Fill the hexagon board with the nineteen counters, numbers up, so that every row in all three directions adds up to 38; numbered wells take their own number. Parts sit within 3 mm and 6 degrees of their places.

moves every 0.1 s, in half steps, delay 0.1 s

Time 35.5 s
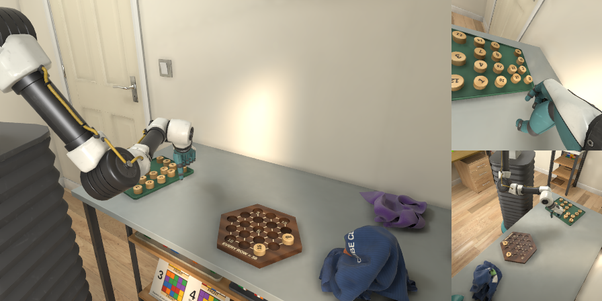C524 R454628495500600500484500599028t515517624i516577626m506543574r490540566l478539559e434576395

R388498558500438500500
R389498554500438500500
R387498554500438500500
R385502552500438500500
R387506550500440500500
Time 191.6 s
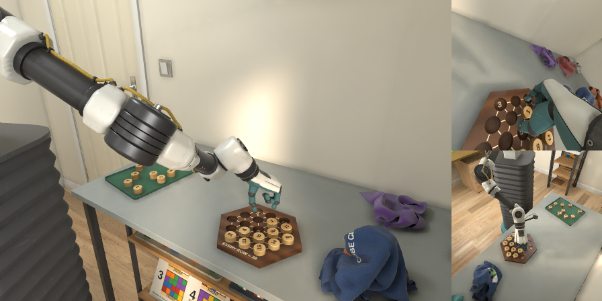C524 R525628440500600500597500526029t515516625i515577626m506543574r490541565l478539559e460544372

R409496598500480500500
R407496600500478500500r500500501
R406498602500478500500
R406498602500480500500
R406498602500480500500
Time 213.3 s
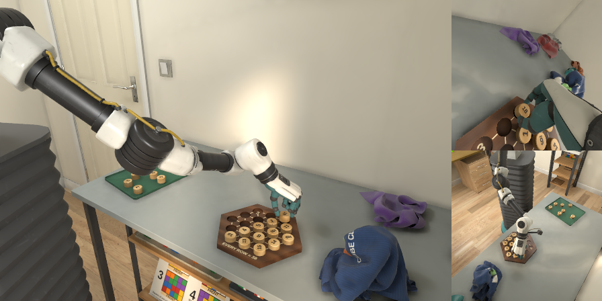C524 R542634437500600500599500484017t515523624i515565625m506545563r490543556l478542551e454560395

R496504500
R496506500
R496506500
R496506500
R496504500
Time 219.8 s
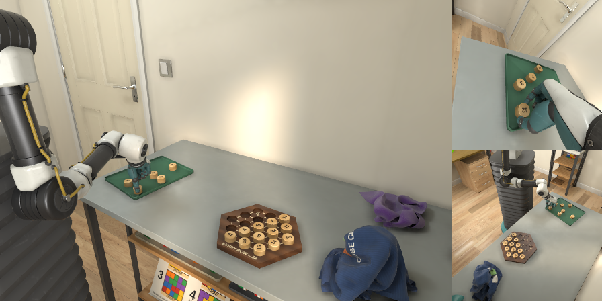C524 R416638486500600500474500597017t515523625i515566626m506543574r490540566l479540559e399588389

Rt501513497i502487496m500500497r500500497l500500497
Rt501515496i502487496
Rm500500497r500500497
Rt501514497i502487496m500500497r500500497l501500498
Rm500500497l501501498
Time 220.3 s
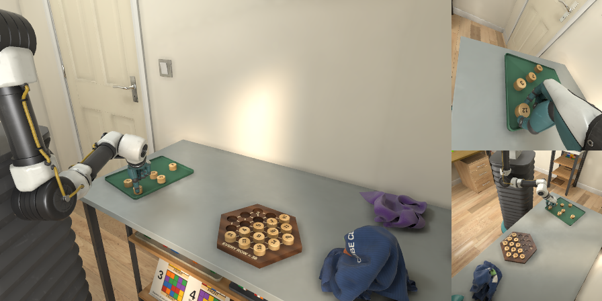C524 R416638486500600500475500597016t515524624i515565625m507544571r490540563l479540557e399588389

R500492502m500500497r500500497l501501498
R500482500m500500497r500500497l500500498
R502468500500502500500
R506458499500504500500m500500497r500501498l500500498
R520454498500512500500
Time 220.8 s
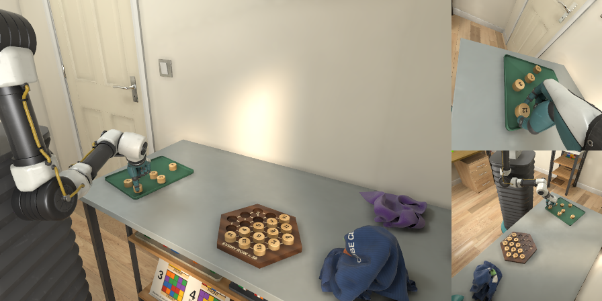C524 R417634486500600500475500597016t515524624i515565625m507544566r491540559l479540553e400588388

R541460494500520500500
R565470490498532500500m500501498r499501499l500501499
R588482484500544500500
R604490479500554500500
R615494472500558500500r500501499l500501499
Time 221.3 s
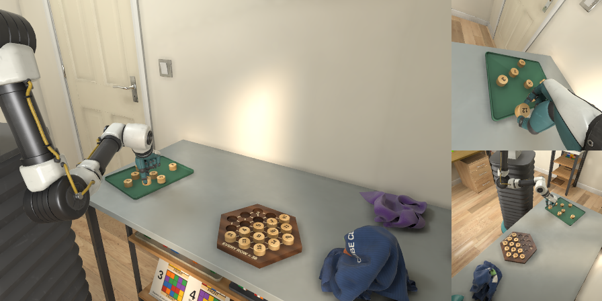C524 R431627484499600500500500600016t515524624i515565625m507545563r490541557l479541552e414584382

R615496468500560498500
R612498462500562498500
R606498458500562498500
R605498451500564498500
R600498443498564500500
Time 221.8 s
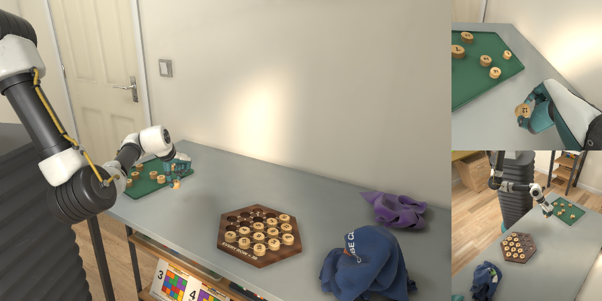C524 R456627476499600500544500590016t515524624i515565625m507545563r490542556l478542551e428576375

R596498435498564500500
R589498428498562498500
R586498419500562498500
R580500413500562498500
R577502407500564500500
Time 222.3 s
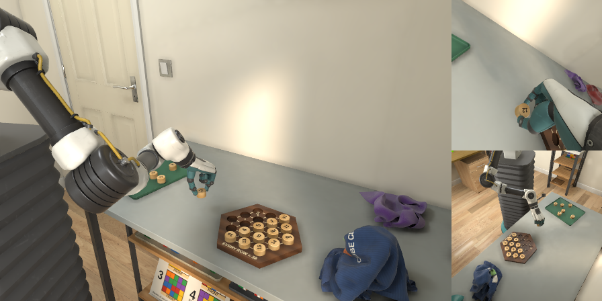C524 R481627457500600500586500552016t515524624i515565625m507545563r490542556l478542551e446559366

R569502408500560500500
R562504411498556500500
R551502424498548500500
R542502436498540500500e524456498
R531500451500530498500e516468499
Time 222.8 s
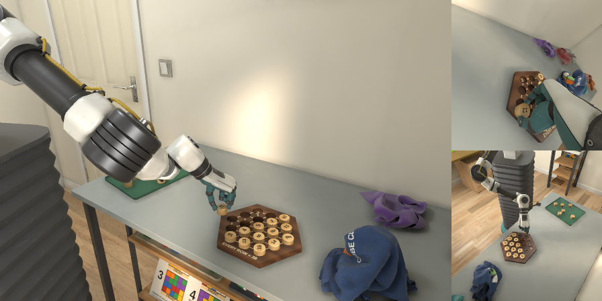C524 R496629438499600500599500511016t515524624i515565625m507545563r490542556l478542551e456545363

R521500464500522498500
R512502475498514500500
R507502487498508500500
R503504492498506500500
R500508496
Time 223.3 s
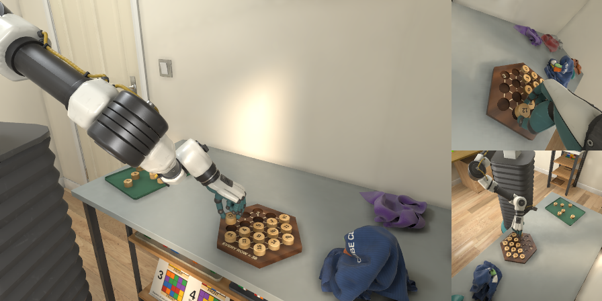C524 R502630429500600500600500494016t515524624i515565625m507545563r490542556l478542551e458539363

R500512498
R500514502
R498512502
R498506502
hold
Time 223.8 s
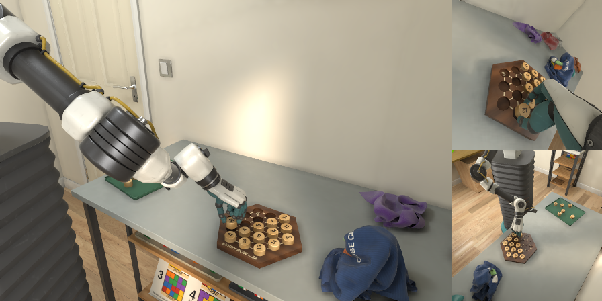C524 R502633428500600500600500492016t515524624i515565625m507545563r490542556l478542551e454546362

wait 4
R498496504
hold
hold
hold
R498498502
R498502502
R498506502
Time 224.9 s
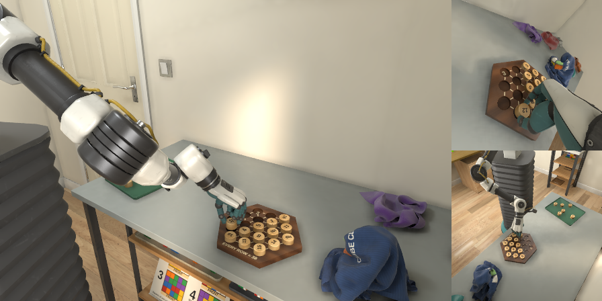C524 R502633429500600500600500492016t515524624i515565625m507545563r490542556l478542551e453547362

R498508502
R498508502
R498508502
R498506502
hold
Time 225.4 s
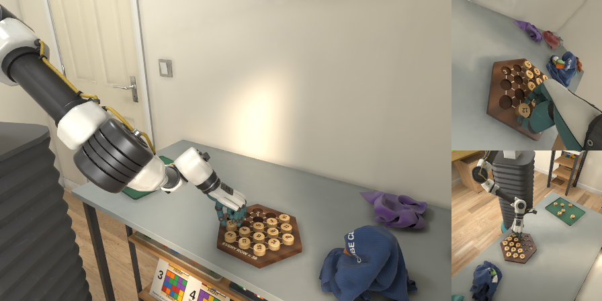C524 R502636429500600500600500492016t515524624i515565625m507545563r490542556l478542551e451551363

R500500500
hold
hold
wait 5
R500498502500498500500t501507499i501494499
Rt499500500i500499500
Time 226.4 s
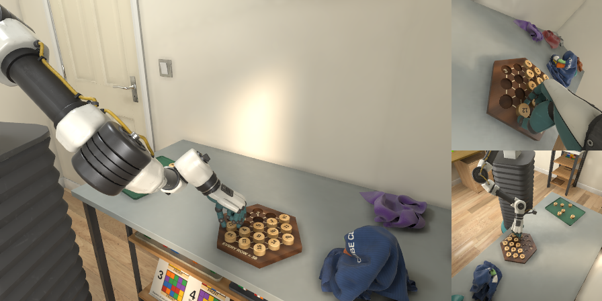C524 R502637429500600500600500492016t515524624i515565625m507545563r490542556l478542551e450552363

R500496502500498500500t500498500i500502500
R498492502t500496500i500504500
R498486502t500492500i500512500m500500502r500499502l500499501
R498480502m500499506r500497503l501498505
R498472502t500497500i500507500r500499506l500499503
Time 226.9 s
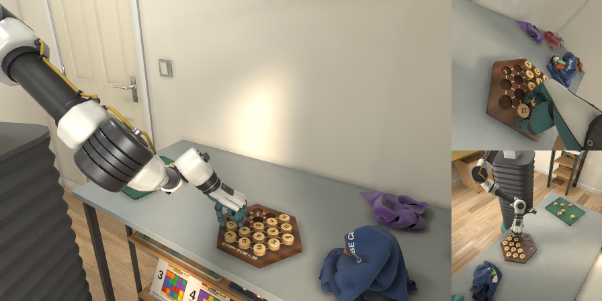C524 R502635429500600500600500494027t515517624i515573626m507545564r490541557l478542552e451550362

R498468502t500501500m500500506l501498506
R495470506500496500500m499500506r500499503
R489474509500494500500r500500502
R476482522500486500500r500500502l500500502
R463488533500476500500r500501503
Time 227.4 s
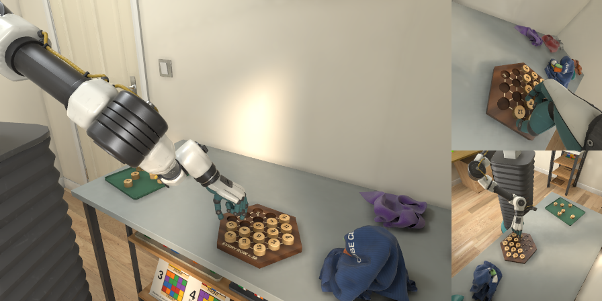C524 R500629430500600500600500498029t515517624i515577626m506544573r490540563l479539558e459538363

R447494547500464500500m500500501r500500502
R434496558500454500500r500500502
R424496567500448500500
R421496571500444500500
R419498575500444500500
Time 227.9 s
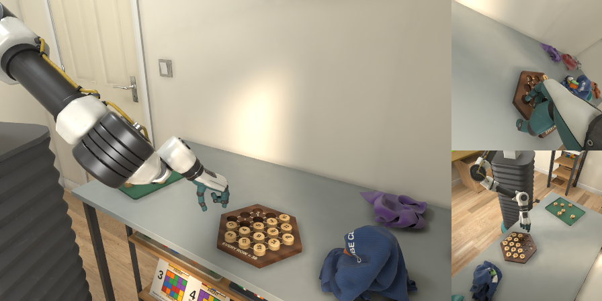C524 R487628442500600500595500530029t515517624i515577626m506544574r490540566l479539559e452547361

R419498575500442500500
R417498575500442500500
R417498575500442500500
R417498575500442500500
R417498575500442500500
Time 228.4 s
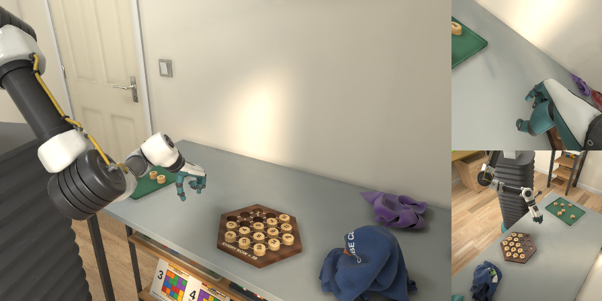C524 R465629461500600500567500574029t515517624i515577626m506544574r490540566l479539559e434567365

R417498573500442500500
R419498573500442502500
R419498573500442502500
R419498573500442500500
R417498573500442500500
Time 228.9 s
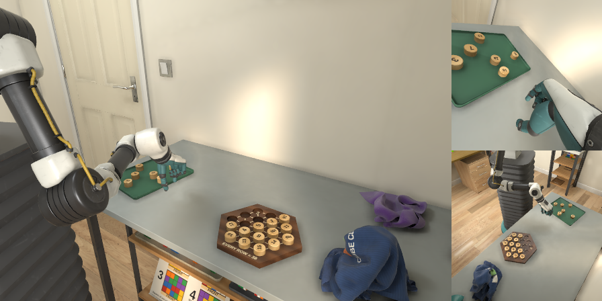C524 R447629477500600500529500596029t515517624i515577626m506544574r490540566l479539559e423578375

R417498573500442500500
R419498573500444500500
R419502573500442500500
R417504575502442500500
R419508571500444502500
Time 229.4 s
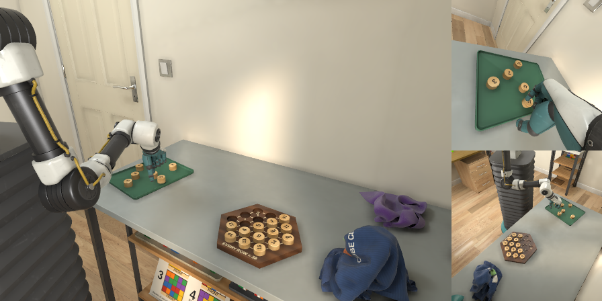C524 R427629495501600500481501598029t515517624i515577626m506544574r490540566l479539559e410586394

R424510565500448502500
R432510560500452500500
R443510549502460500500
R456508538502468500500
R467506527500476500500
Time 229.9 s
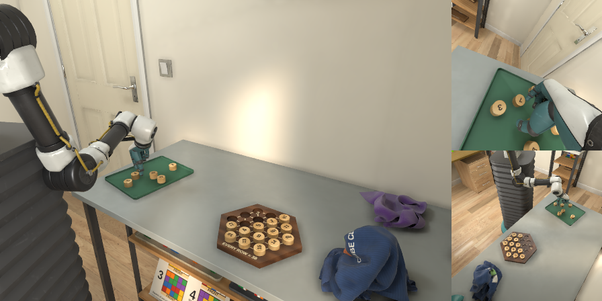C524 R411632509500600500445500583029t515517624i515577626m506544574r490540566l479539559e400586415

R474502520500484500500
R483500512500490500500
R489500507500494500500
hold
R496498502
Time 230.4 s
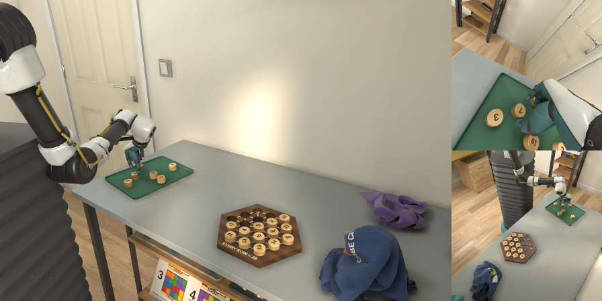C524 R407634513500600500435500576029t515517624i515577626m506544574r490540566l479539559e398584423

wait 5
R498498498
hold
R498496498
R498496498
hold
hold
R498508500t500505500i500494500
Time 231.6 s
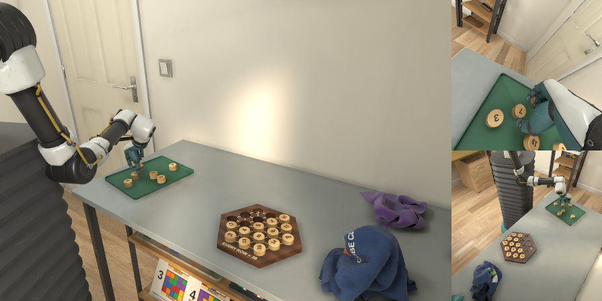C524 R406634513500600500436500576029t515517624i515577626m506544574r490540566l479539559e398584422

R498518500
R498520498t500505500i500494500
R498516500t500504500i500494500
R498508500t500504500i500494500
R496504500t500504500i500494500
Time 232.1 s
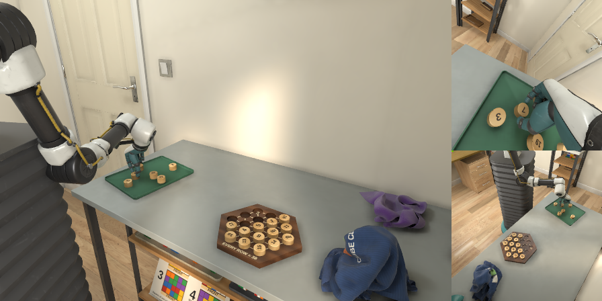C524 R406637513500600500436500576020t515522625i515571626m506544574r490540566l479539559e398584422

Rt500505500i500493500
R498498498500502500500t500503499i500495499
Rt501508498i501491497m500500498r500500498l500500498
Rt501513496i502487495m500500497r500500497l501500497
R498498500t501514497i502488496
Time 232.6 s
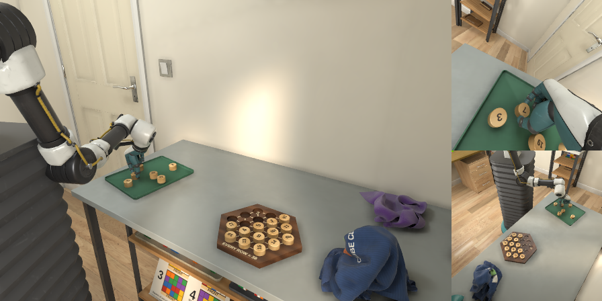C524 R406638513500600500436500577016t515524624i515566626m506544574r490540566l479539559e397584422

Rt501515497i502487497m500500497r500500497l501501497
Rt501514497m500500497r500500497
R498490500m500500497l500500498
R498480500m500500497r500500497l500500498
R502468498500502500500
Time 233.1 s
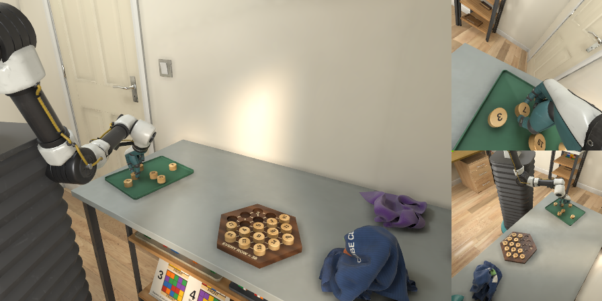C524 R406637513500600500436500577015t515525624i516566626m506544569r490540561l479540555e397584422

R507458495500504500500m500500497r500501497l500501498
R523456488500510500500
R542460480500520500500m500500497r500501498l500501498
R567470470500530500500
R590480458500540500500
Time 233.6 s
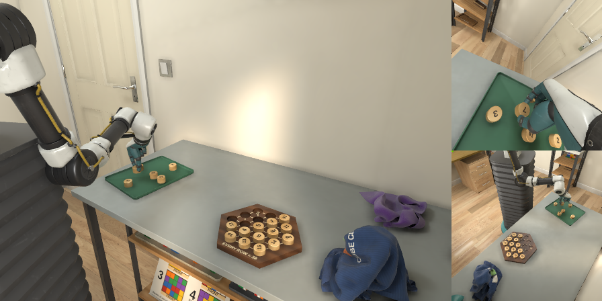C524 R412629511500600500444500583015t515525624i516566626m506544565r491541557l479541552e403585417

R611488450500550500500m500501498r499501499l500501499
R622494443500556500500
R624496439500558498500
R622498437500558498500r500502499
R622498437500558500500
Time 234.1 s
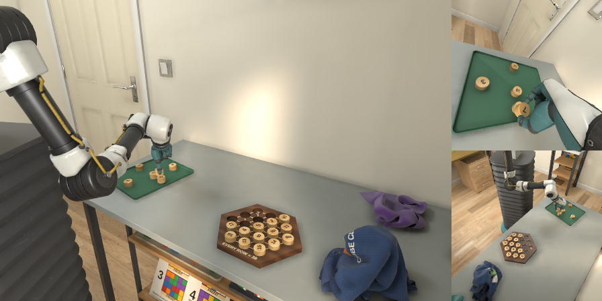C524 R440627498500600500484500599016t515525624i515566626m506545562r490542556l478542551e423582397

R623498433500558500500
R621498431500558500500
R617498426500558498500
R615496424500558498500
R614498422500560498500
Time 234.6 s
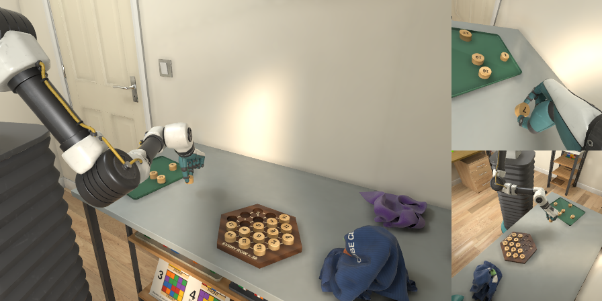C524 R467627483499600500527500596016t515525624i515566626m506545562r490543556l478542550e439571383

R612498418500560500500
R610498416500560500500
R608498414498558500500
R609500410498560500500
R602502413500558500500
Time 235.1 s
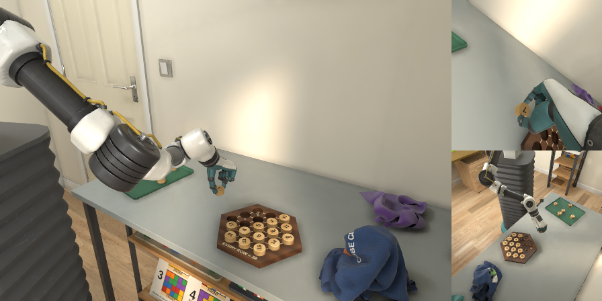C524 R497627461499600500573500569016t515525624i515566626m506545562r490543556l478542550e455551371

R592504418500554498500
R579504429500546498500
R564502442498536498500
R548502454498528500500
R533502469500520500500
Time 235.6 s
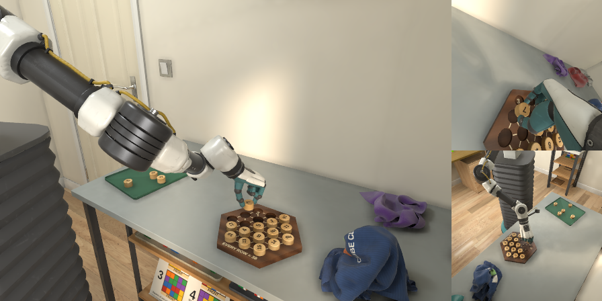C524 R517629444500600500592500538016t515525624i515566626m506545562r490543556l478542550e459544370

R522500480500514500500
R513500487500508500500
R507504493498506498500
R503510494
R498512498
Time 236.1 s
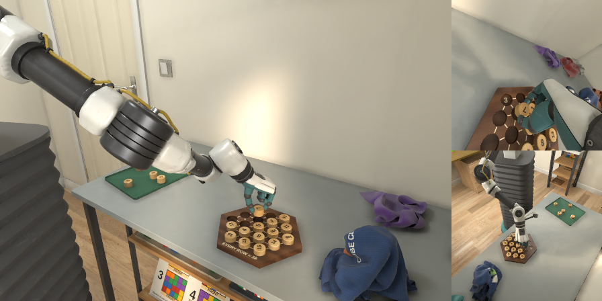C524 R523630439500600500596500527016t515525624i515566626m506545562r490543556l478542550e458546371

R498512500500500500500
R498510502
R498506502
hold
R498498500
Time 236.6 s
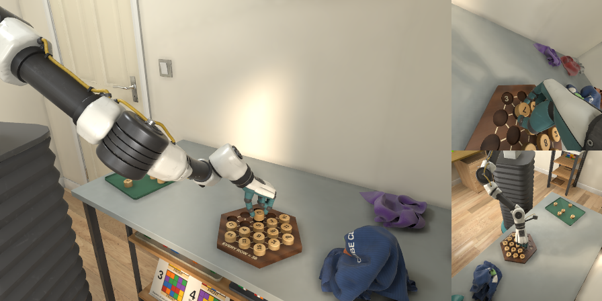C524 R523634439500600500596500527016t515525624i515566626m506545562r490543556l478542550e456550372

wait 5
R496496504
hold
hold
hold
hold
R498494500
hold
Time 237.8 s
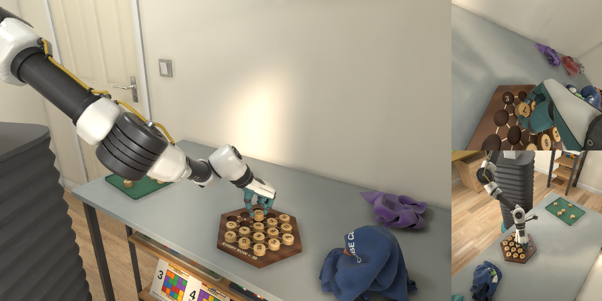C524 R522634439500600500596500527016t515525624i515566626m506545562r490543556l478542550e456550372

hold
R496496502
hold
hold
R498496500
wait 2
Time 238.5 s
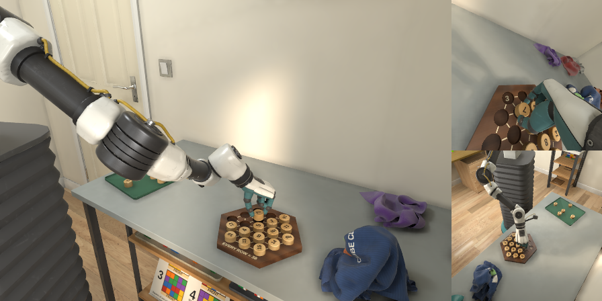C524 R522633439500600500596500527016t515525624i515566626m506545562r490543556l478542550e456550372

hold
R498498500
R498500500t502513497
R498506500
R498508502
R498510502
R498508502
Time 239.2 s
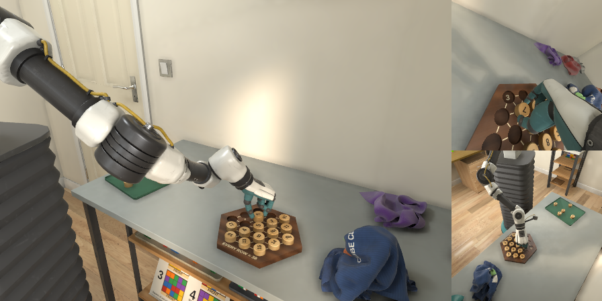C524 R522635439500600500596500527016t516525624i515566626m506545562r490543556l478542550e455551372

hold
R498506502
hold
hold
hold
